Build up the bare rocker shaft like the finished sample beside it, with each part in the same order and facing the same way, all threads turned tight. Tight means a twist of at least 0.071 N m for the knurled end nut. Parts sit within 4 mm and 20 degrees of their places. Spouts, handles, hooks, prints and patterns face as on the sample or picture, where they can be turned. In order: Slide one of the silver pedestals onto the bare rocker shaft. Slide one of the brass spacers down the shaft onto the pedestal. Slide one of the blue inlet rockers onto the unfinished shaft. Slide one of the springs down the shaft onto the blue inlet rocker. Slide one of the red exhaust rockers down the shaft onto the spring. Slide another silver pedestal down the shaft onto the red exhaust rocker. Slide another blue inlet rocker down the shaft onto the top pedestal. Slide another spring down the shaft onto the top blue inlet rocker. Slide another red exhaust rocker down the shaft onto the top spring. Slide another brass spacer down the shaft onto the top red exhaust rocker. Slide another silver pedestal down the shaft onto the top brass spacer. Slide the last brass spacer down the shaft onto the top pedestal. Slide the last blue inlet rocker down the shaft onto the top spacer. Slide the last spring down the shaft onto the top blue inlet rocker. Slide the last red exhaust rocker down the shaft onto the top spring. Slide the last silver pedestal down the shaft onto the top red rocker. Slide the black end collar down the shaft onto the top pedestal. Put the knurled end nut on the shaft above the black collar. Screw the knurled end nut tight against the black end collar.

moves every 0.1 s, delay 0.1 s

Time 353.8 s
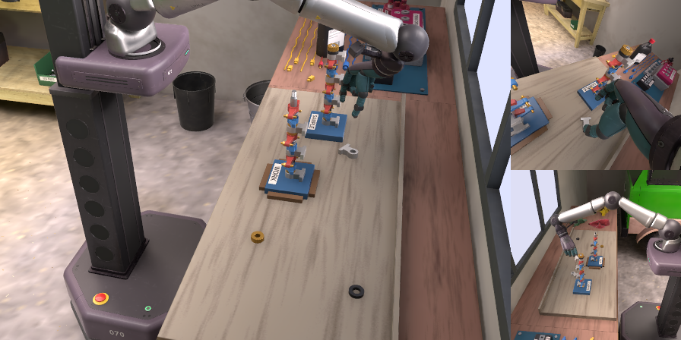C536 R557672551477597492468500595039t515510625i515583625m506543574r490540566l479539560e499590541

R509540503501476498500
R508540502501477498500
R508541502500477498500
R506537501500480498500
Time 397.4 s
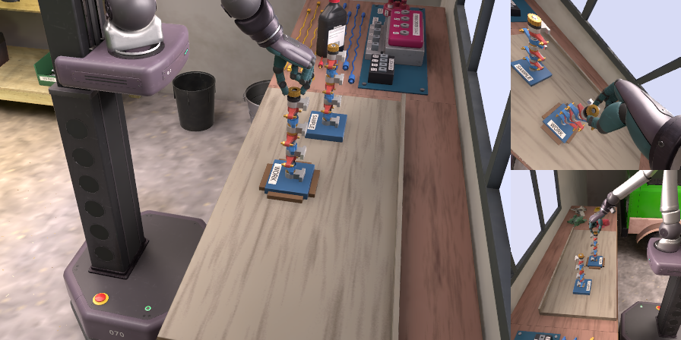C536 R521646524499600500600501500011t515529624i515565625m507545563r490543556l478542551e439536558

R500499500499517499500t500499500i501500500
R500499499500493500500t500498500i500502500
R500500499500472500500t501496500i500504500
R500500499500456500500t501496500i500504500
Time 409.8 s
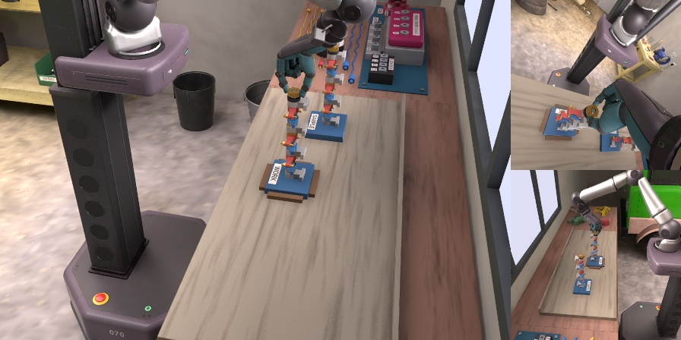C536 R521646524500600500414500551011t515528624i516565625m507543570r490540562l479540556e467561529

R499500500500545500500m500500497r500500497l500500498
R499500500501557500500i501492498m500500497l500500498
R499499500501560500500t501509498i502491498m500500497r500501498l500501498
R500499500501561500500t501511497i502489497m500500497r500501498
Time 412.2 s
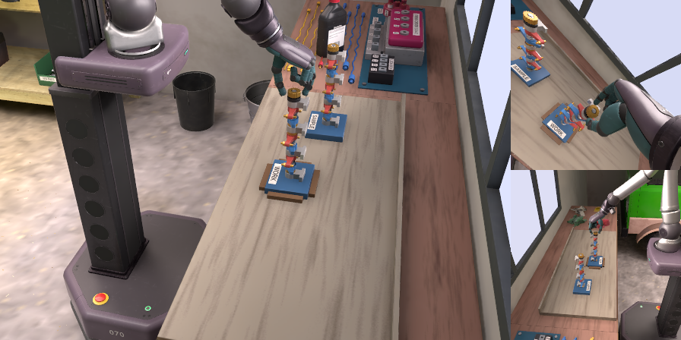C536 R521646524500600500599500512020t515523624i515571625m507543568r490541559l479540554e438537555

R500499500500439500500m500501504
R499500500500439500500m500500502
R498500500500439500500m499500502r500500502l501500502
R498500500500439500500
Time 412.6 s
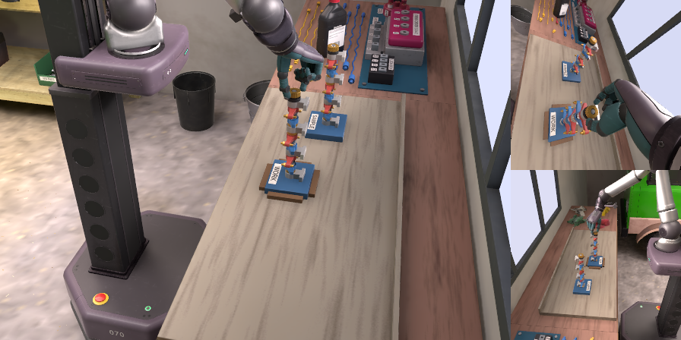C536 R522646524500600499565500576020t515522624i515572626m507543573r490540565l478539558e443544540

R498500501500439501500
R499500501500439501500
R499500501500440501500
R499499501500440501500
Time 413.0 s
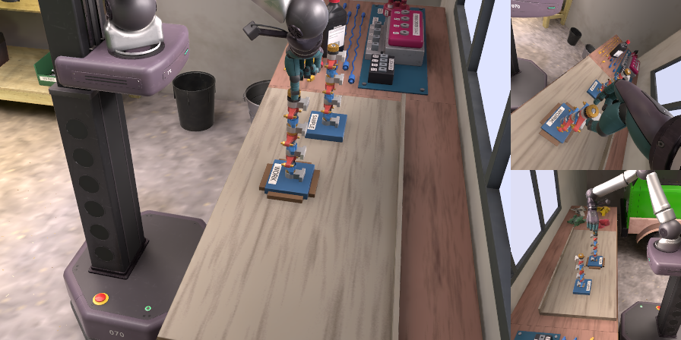C536 R521646524501600500495500600020t515522624i515572626m506543574r490540566l479539560e453554529

R499499501500439501500t500504500i500494500
R499499501500439501500
R499500502499443500500t500504500i500494500
R499499502499462500500t500503501i500494500
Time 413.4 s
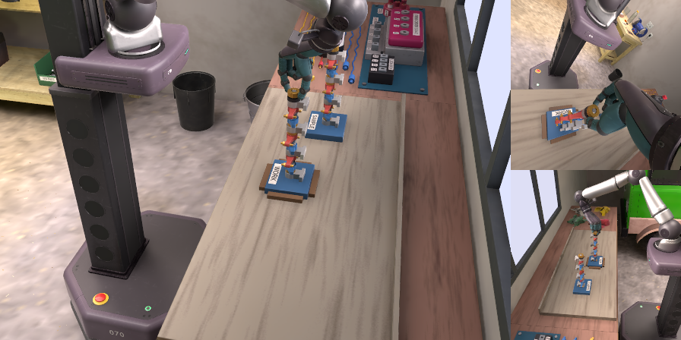C536 R521646524500600501429500570015t515526624i515567626m506543574r490540566l479539560e464561527

R499499501499483500500t500503500i500499499
Rt500501500i500496499
Rt500508497i501490497m500501498r500500499l500500499
Rt501514496i502483495m500500497r500500497l500500497
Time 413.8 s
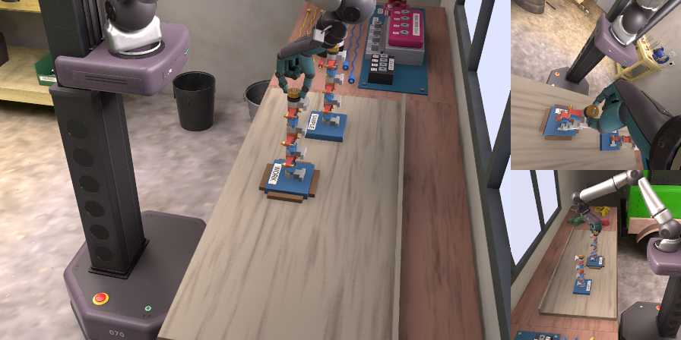C536 R521646524500600500414500552013t515527625i515566626m506543574r490540566l479539560e467562528

Rt501516495i503482494m500500497l501500497
Rm500500497r500500497
R500499501500504500500m500500497r500500497l501501497
R500499501500521500500t502515496i503483495m500500497
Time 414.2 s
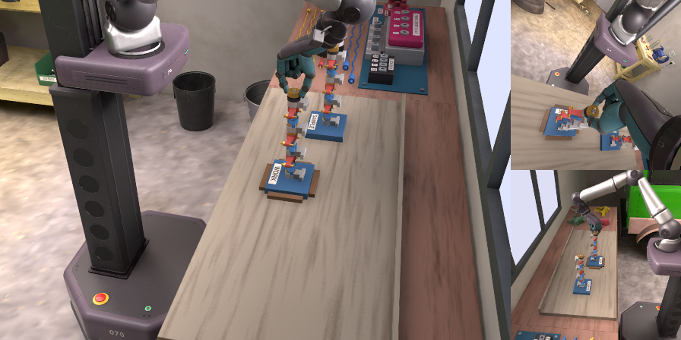C536 R521646524500600500415500552011t515529624i515564625m506544570r490540562l479539556e467562528

R499499500500540500500m500500497r500500497l500500498
R499499500500554500500m500500497r500501497l500500498
R499499500500560500500
R500499500500561500500m500500497r500501498l500501498
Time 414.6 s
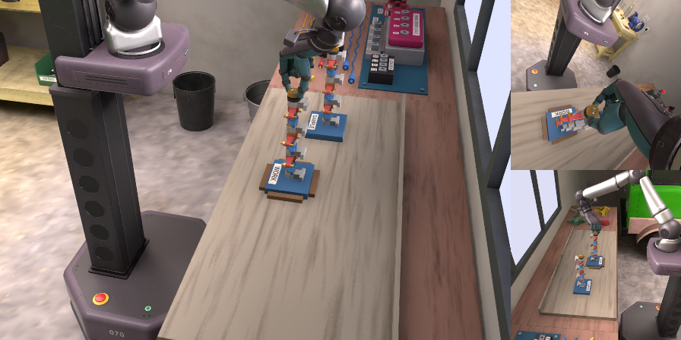C536 R521647524500600500448500586011t515528624i516564625m506544566r490540559l479540553e463561527

R500499500500561499500
R500499500501561499500
R499499500500561499500t502516495m500501498r499501499l500501499
R499499500500561499500
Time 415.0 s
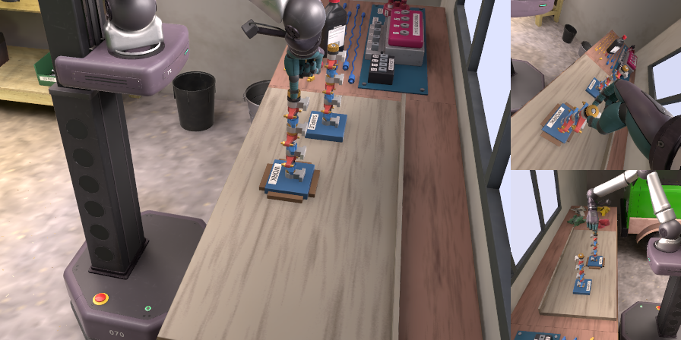C536 R521647524500600500520500598011t515528624i516564625m506544564r490541557l479541552e452553529

R499499500500560499500
R499499500500560499500r500502499
R499500499500560500500
R499500499500560500500
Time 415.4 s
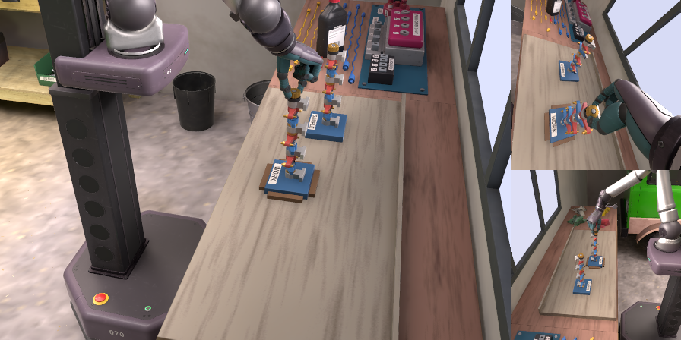C536 R521647524500600500581500558011t515528624i516563625m506545562r490543556l478541551e442543540

R499499500500559500500
R498499500499551499500
R499499500499541500500
R499500500499534500500t504517495
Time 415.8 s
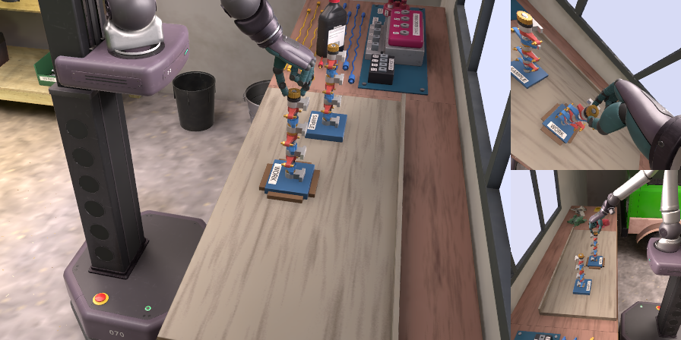C536 R521647524500600501599500488011t514528624i516564625m506545562r490543556l478541551e438536558

R499499500500528500500t503511497i501489496
Rt500503499i500497499
R499499500500503500500t499499500i500501500
R499500500499486500500t500497500i501503500
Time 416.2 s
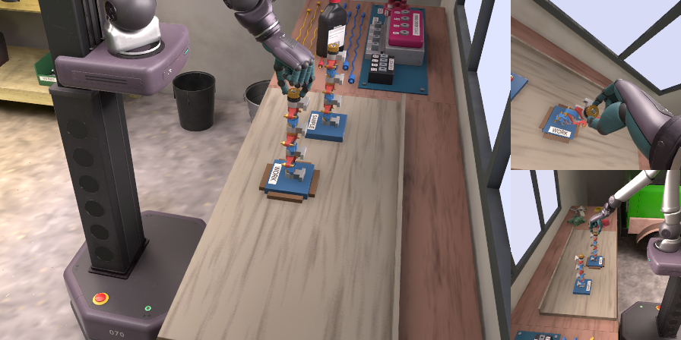C536 R521647524500600501594500465013t514527624i516565625m506545562r490543556l478541551e439535565

R499500500499474500500t500495500i500506500m500500501
R500499500500465500500t501494500i500506500m500499505r500500503l501498503
R500498500500456500500t500497500i499505500m500498507r500498506l501498505
R500499500501447499500i499502500m500498508r500496505l500499504
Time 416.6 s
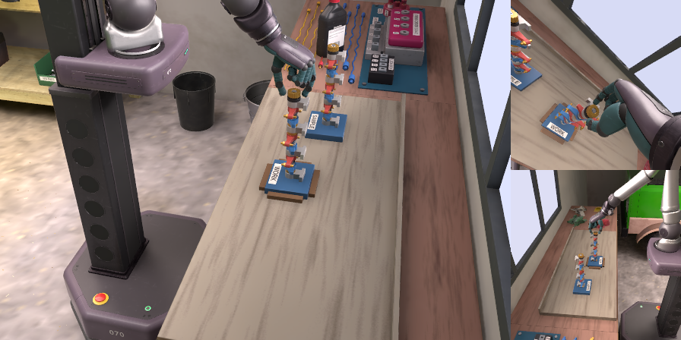C536 R521647524499600500600501495021t515522624i516571625m506544565r490543558l479540553e438536558

R500499500501441499500i499500500m500500506r500498505l500500502
R499500499501439499500i500499500m500501504r500499505l500500502
R499500500500439500500t500500501r500501503e521525458
R498500500500439500500m500501502r500500502l500500502
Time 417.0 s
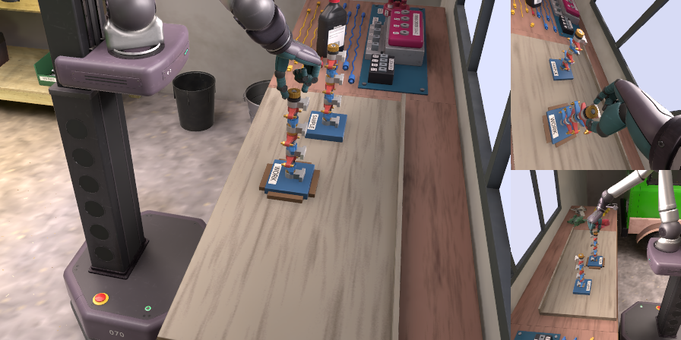C536 R521646524500600500579500562021t514522624i515572625m506543573r490540565l478540557e439542542

R499500501500439500500m500500501l500500502
R499500501500439500500m500500501
R499500501500440501500l501500501
R499500501500440501500
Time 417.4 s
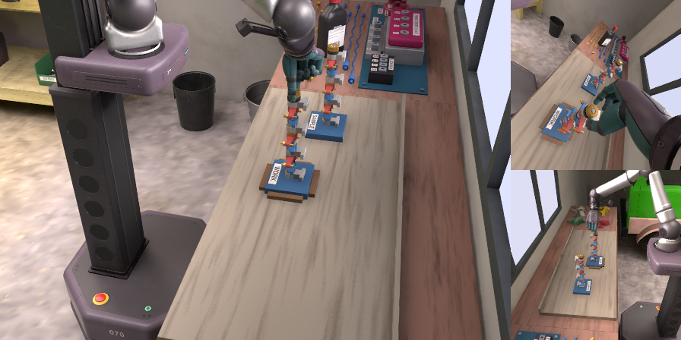C536 R521647524501600500506500600021t514521625i515572625m506543574r490540566l478539559e452554528

R498500501500439501500
R499499502499439500500t501506500i500495500
R499499502499439500500
R499499502499443500500t501506500i500495500
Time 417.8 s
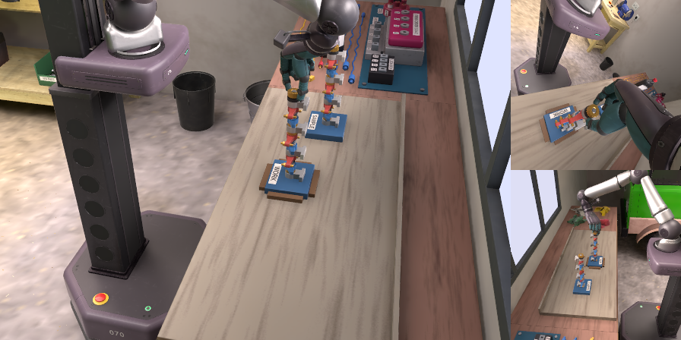C536 R521647524501600500445500583017t515524625i515570626m506543574r490540566l479540559e460560525

R499500501499462501500t500506500i500495500
R499499501499483501500t500501500i500494500
Rt500502499i500498499
Rt500508498i501493498m500500499r500500499
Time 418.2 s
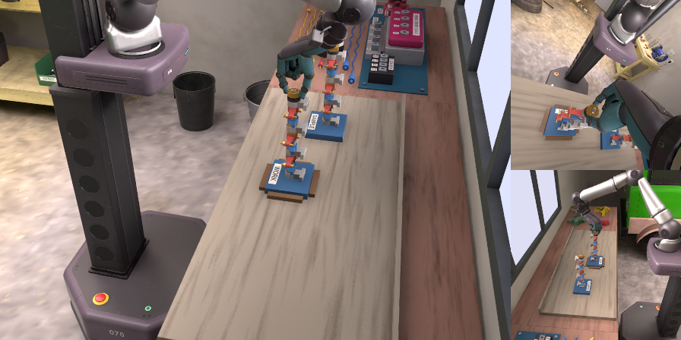C536 R521647524500600500415500553012t516527625i515566626m506543574r490540566l479540559e466562527

Rt501515496i502487496m500500497r500500497l500500497
Rt501519494i502483495
Rm500500497r500500497
R499499501500504500500m500500497r500500497l501501498
R499499501500521500500i503483495m500500497l501501498
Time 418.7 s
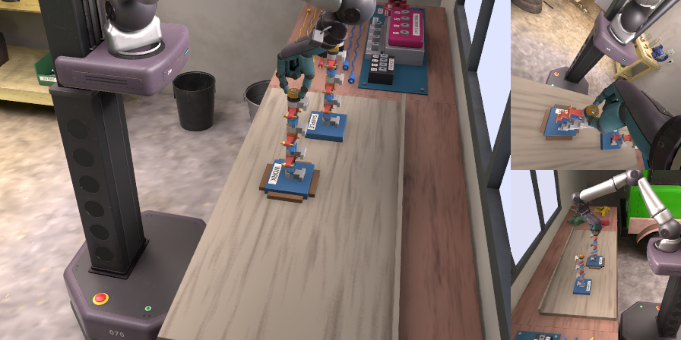C536 R521647524500600500416500553010t516530624i515565625m506544571r490540563l479540556e467562527

R499499501500541500500m500500497r500500497l500501498
R499499500500555500500
R499499500501559499500m500500497r500501497l500500498
R499499500501560499500
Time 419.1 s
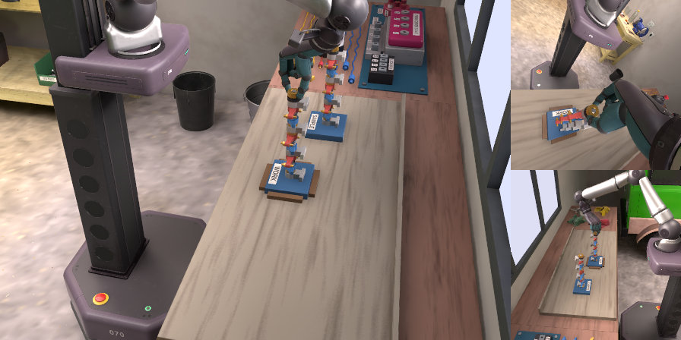C536 R521647524500600499443500582010t516529624i516564625m506544568r490540560l479541554e463561526

R500499500500560499500m500500497r500501498l500501498
R500499501500561500500
R500499501500561500500
R500499501500561499500m500501498r499501499l500500499
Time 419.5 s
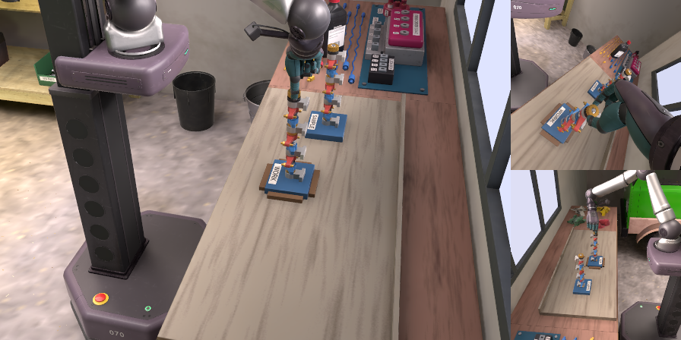C536 R521647524500600500513500599010t516529624i516564625m507544564r490541557l478542552e451554528

R499499500500560499500
R499499500500560499500
R499499500500560500500r500502499
R499499500500560500500
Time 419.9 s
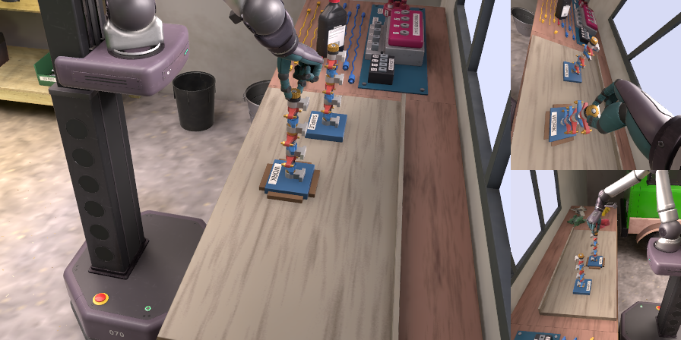C536 R521647524500600500582500557011t516529624i516564625m507545562r490542556l478542551e439542543

R499499500499559500500
R499499500499551499500
R499499500499541500500
R499500500499533500500
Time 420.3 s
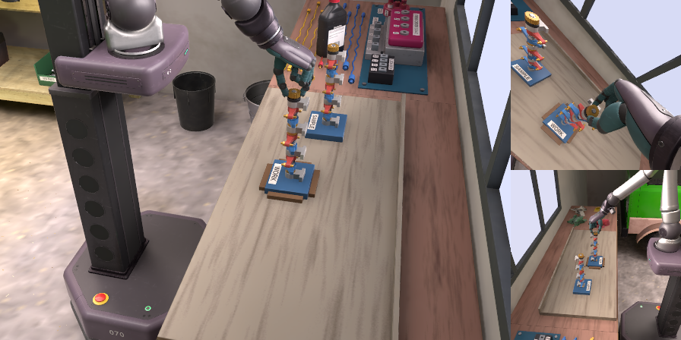C536 R521647524500600501600500498011t515529624i516564625m507545562r490543556l478542551e437537555

R500499500499528500500t501513497i501488497
Rt500504499i500497499
R500499500500503500500t500499500i500501500
R499500500500487500500t500497500i500503500
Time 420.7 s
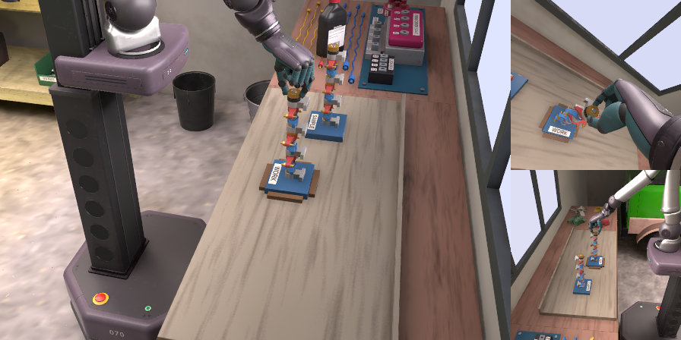C536 R521647524500600500593500464012t515528625i515564626m507545562r490543556l478542551e439535565

R499500500500475500500t500495500i500505500m500500501
R499499499500467500500t500494500i500507500m500499505r500499502l500499501
R500498499501457499500t500496500i500504500m500498507r500498506l501498506
R500499500501448499500t501499500m500498507r500498504l501499504e502514458
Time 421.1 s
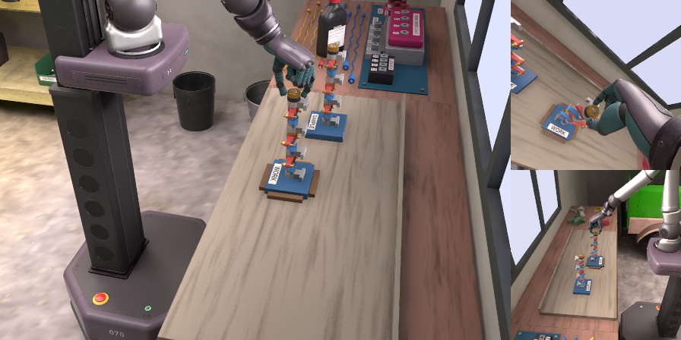C536 R521647524499600500599501486019t514523625i515570626m507544564r490543556l478541551e437536558

R500499500501442499500m500500506r500498506l501498504
R500500501500439499500m500501505r500499505l501498503
R499500500500439500500m500500502
R498500500500439500500m500500502r500500502l500500502
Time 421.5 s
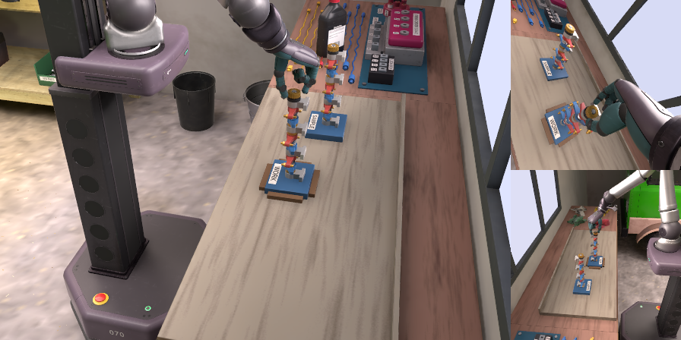C536 R522647524500600500586500551021t515522625i515572626m507543573r490540563l479538557e439542543

R498500500500439500500r500500501
R498500501500439500500r500500501l500501501
R499500501500439501500
R499500501500440501500
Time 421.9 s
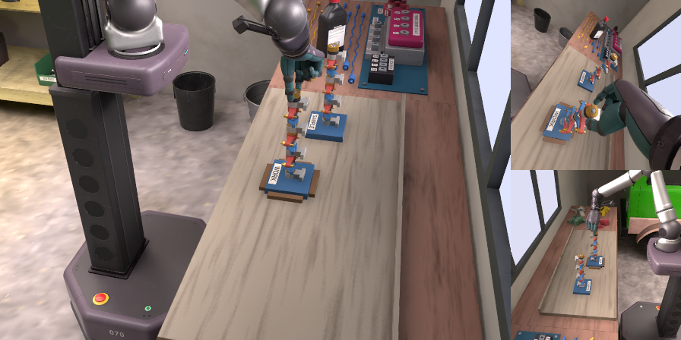C536 R521647524501600500528500596020t515522625i515572626m507543574r490540565l479538559e448552530

R499500501500440501500l500500501
R499499501499439501500t500505500i500494500
R499499502499439500500
R499499502499441500500t500505500i500494500
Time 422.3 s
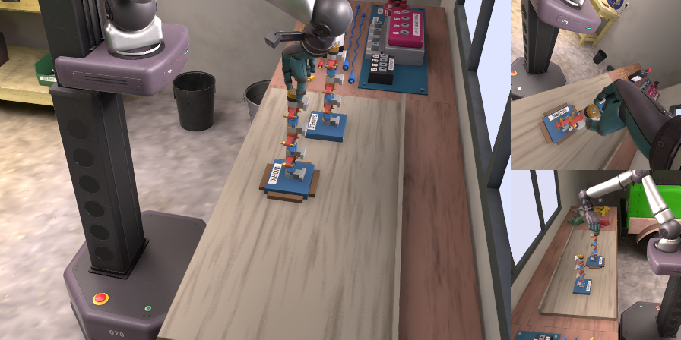C536 R521647524501600500456500590019t515523625i515570626m507543574r490540566l478539560e460560525

R499499502500460501500t499505500i500494500
R499499501500481501500t499500500i500498500
Rt500506498i501493498m500501499r500500499l501500499
R499500501499501500500t501513496i502487495m500500497r500500497l501500497
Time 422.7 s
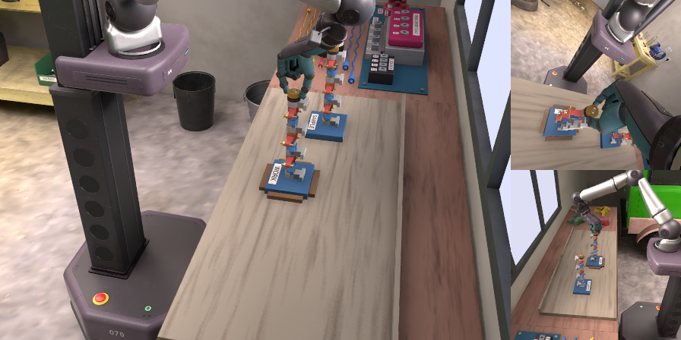C536 R521647524500600501416500555013t515527625i515566626m507543574r490540566l478539560e466563527

Rt502518495i503482494
Rm500500497r500500497l501500497
R499499500m500500497r500500497l501501497
Rm500500497
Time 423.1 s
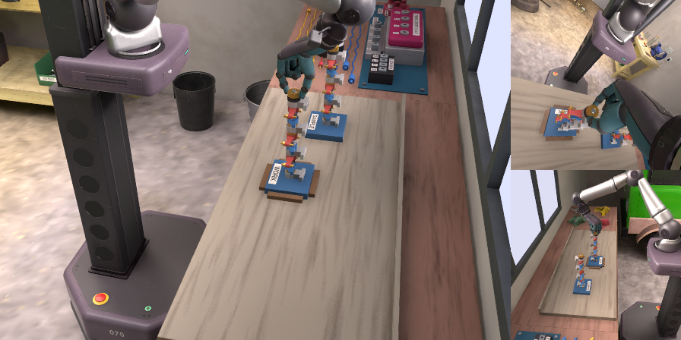C536 R521647524500600500417500555011t515528624i516564625m507543571r490540563l479539557e466563527

Rm500500497r500500497l500500498
Rm500500497l500500498
Rm500500497r500501497l500500498
R499499499
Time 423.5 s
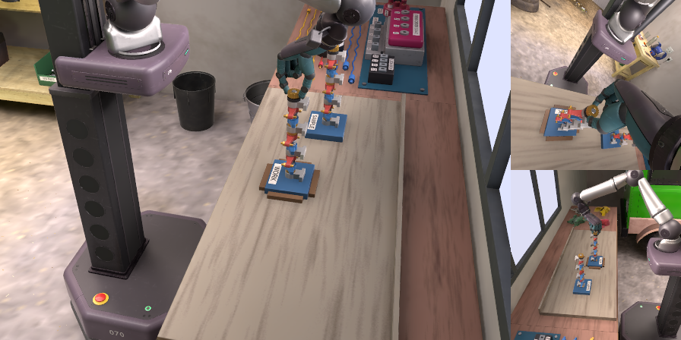C536 R521647524500600500417500555011t515528624i516564625m507544567r490540559l479539554e466563527

Rm500500497l500501499
Rr499501498l500501499
hold
Rm500501499r500501499l500501499
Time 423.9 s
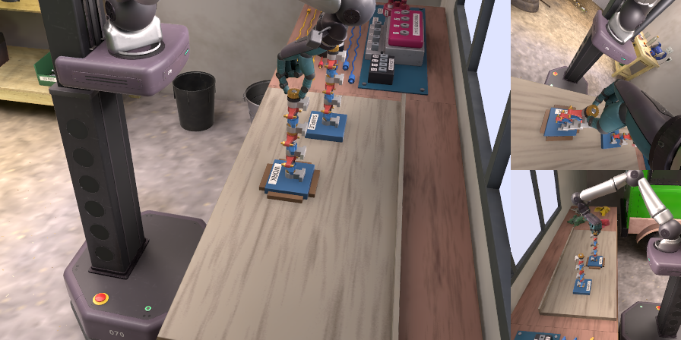C536 R521647524500600500417500555010t515529624i516564625m507544564r490541557l479540552e466563527

R499499500500509500500
R500500500500528500500m500501499r500502499
R500499500500547500500
R500499500500557499500
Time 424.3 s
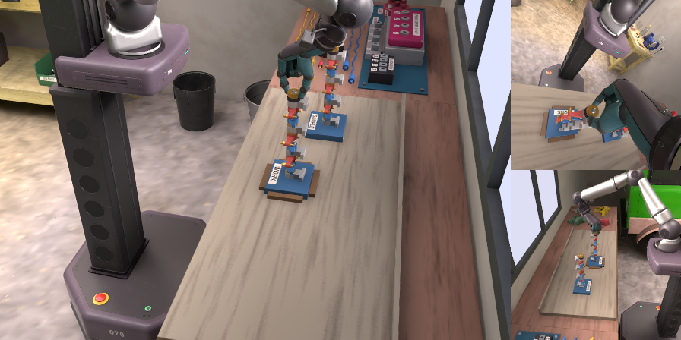C536 R521647524500600500429500570011t515529624i516564625m507545563r490543556l478541551e465563526

R499499500500561499500
R499499500501561499500
R500499500501562500500
R500499500501561500500t504516495
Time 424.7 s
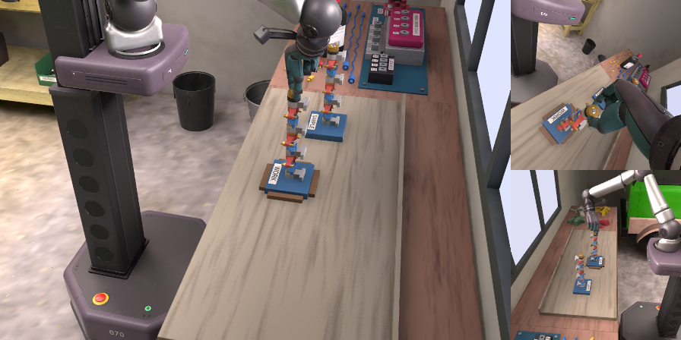C536 R521647524500600500493500600011t515529624i516564625m507545562r490543556l478541551e455557526

R500499500500562500500
R499499500500561499500
R499499500500561499500
R499499500500560499500
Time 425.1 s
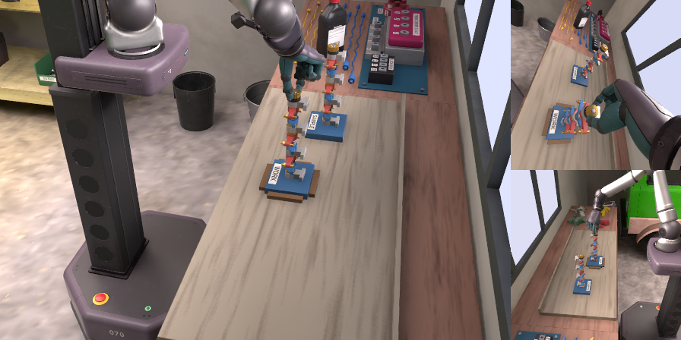C536 R521647524499600500563500577011t516528624i516564625m507545562r490543556l478541551e444548533

R499499500500560500500
R499500500499560500500
R499499500499556500500
R499499500499546500500
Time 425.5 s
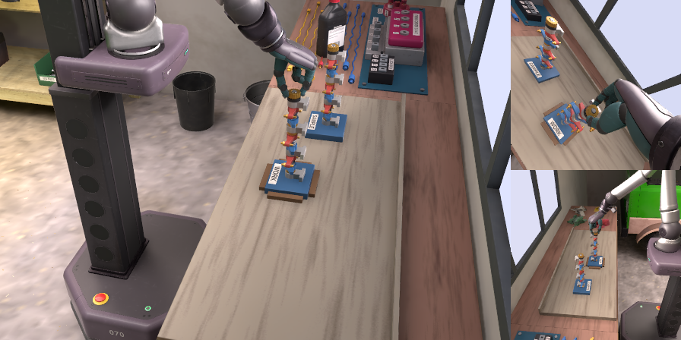C536 R521647524499600501599501514011t516528624i516564625m507545562r490543556l478541551e438539549

R499499500499537500500
R499500500499532500500
R499499501499525499500t501510498i501491498
R500499501500513499500t500501500i500499500
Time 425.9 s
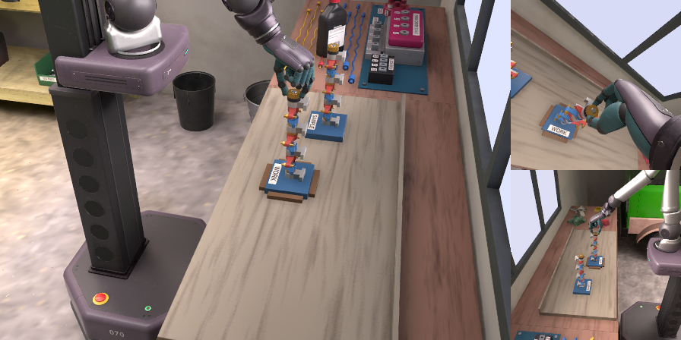C536 R521647524500600500594500465012t516528624i516564625m507545562r490543556l478541551e439535564

R499499500500498500500t500498500i500502500
R499500500500483501500t501496500i500504500
R499500500500472500500t501495500i500506500m500499502r500499502l500499501
R500499500500465499500t500496500i500506500m500499506r500498504l500499503
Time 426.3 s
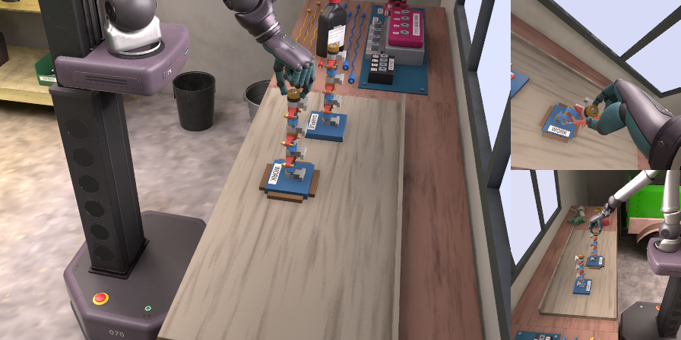C536 R521647524499600500596501472017t516525624i516567626m507545562r490543556l478541551e439535563

R500498499500456499500i499503500m499500507r500497505
R500499500500447499500m500500506r500499506l501499505
R500499500501441500500t499500500m500500506
R500500500501439500500m500500502r500501503l500500503e514523453
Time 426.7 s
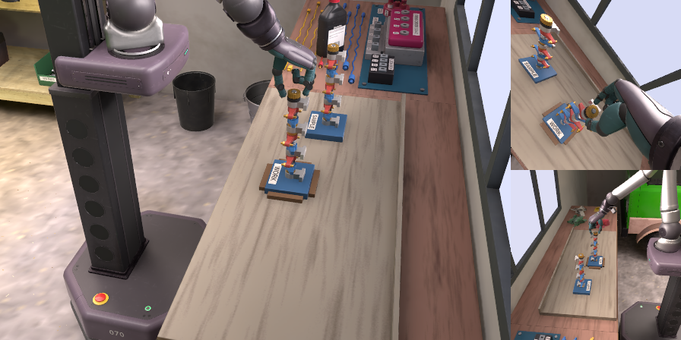C536 R521647524500600499596500527021t516522624i515572626m506544570r490541562l478540556e437538550

R499500500500439500500m500500502r500500502l500500502
R498500500500439500500m500500502r500500502l500500502
R498500501500439500500
R498500501500440500500r500499501
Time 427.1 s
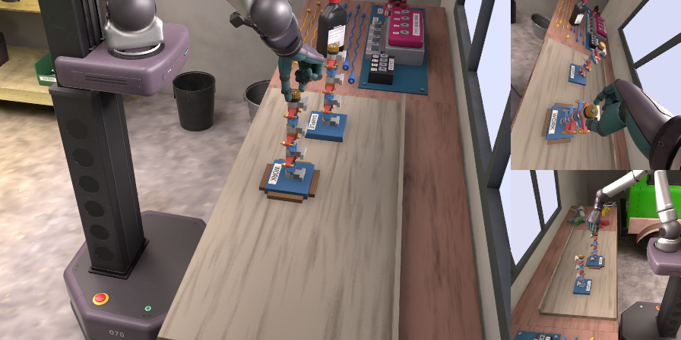C536 R521647524500600500544500590021t515522624i515572626m507543574r490541565l478540559e445550531

R499500501500440501500
R499500501500439501500
R499500501500439501500
R499500501500439501500t500505500i500494500
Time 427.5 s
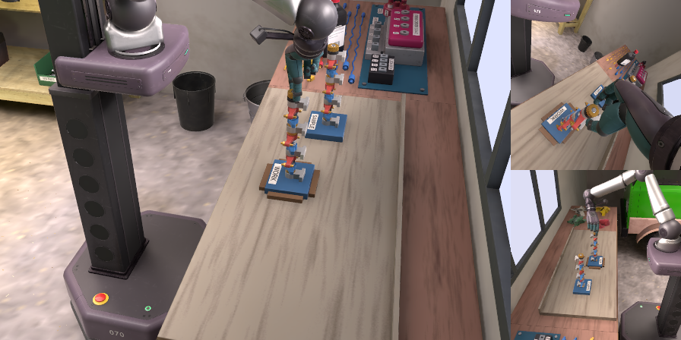C536 R521647524501600500480500598021t515522624i515572626m507543574r490540566l478540559e453557525

R499499502499439500500
R499499502499444500500t500505500i500493500
R499499502499464501500t500505500i500498500
R499499501500485501500t500504500i500499499
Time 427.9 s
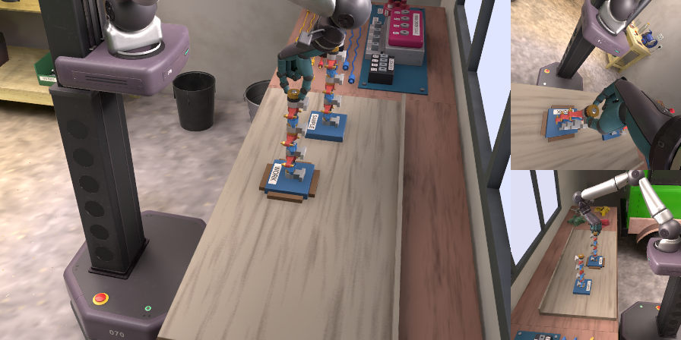C536 R521647524501600500421500561013t515527624i515567626m507543574r490540566l478540559e464563525

Rt500501500i501496499
R499500500500501500500t500507498i501489498m500500499r500500499
Rt501513496i502483496m500500497r500500497l501500498
Rt502517494i503481494
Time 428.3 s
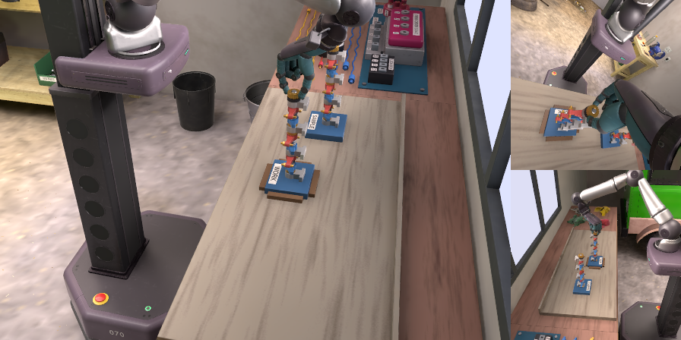C536 R521647524500600500417500556011t515528624i515565626m507544574r490540565l478540559e466564525

Rt502517495m500500497r500500497l501500497
Rt502517495i503481494m500500497r500500497
Rm500500497r500500497l500500498
R500499500500513500500m500500497r500500497l500500498
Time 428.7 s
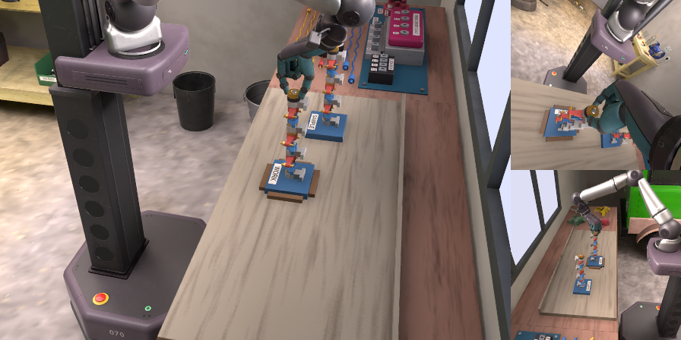C536 R521647524500600500418500557010t515529624i515564626m507544570r490540561l479540556e466564525

R500499500500533500500
R500499500500550500500m500500497r500501497l500501498
R500499500500558499500
R500499500500553499500m500500497l500501498
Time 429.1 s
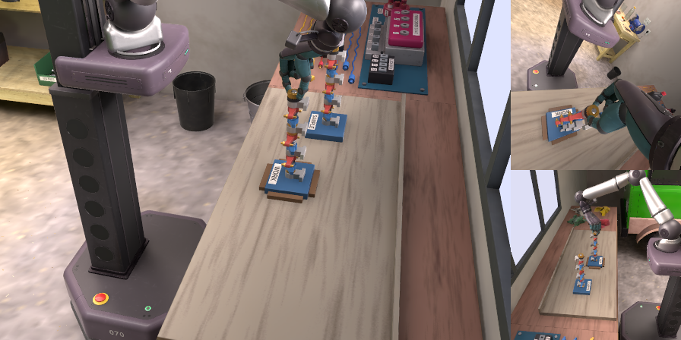C536 R521647524499600500446500584010t514529624i515564626m507544566r490540558l479540553e462563524

R500499500500540500500
R500499500500529500500m500501498r499501499l500501498
R500500501500490500500t508517495
hold
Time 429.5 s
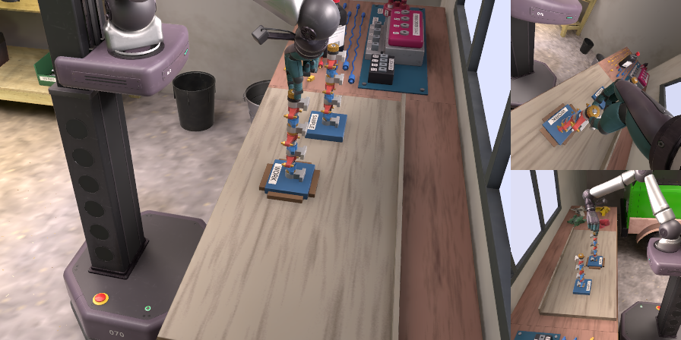C536 R521647524499600500489500599010t509529624i516564626m507545563r490541557l478541551e454558524

Rt511517496r500502499
hold
hold
R499500500500505499500
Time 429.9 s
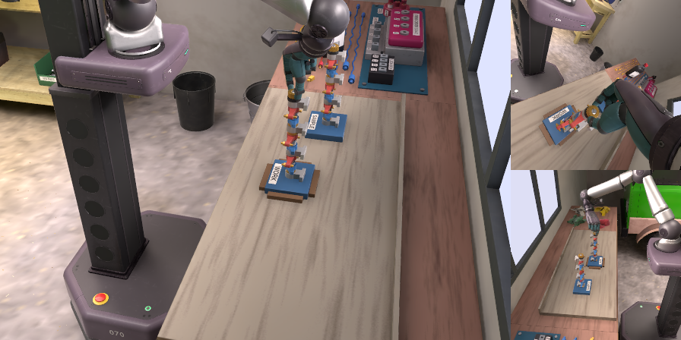C536 R521647524499600500471500596011t513528624i516563626m507545563r490543556l478542551e457560524

R499500500500510500500
R499499500500511500500
R499499500500500500500
hold
